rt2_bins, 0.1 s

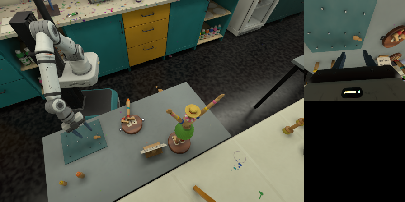R 193 -623 832, 38 -28 -88, 83 52 19, 56. Base. Camera 525 -1020 1662, 7 57 -82, 99 -11 1

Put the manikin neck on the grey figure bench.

0 137 149 124 137 128 132 126 128 128 128
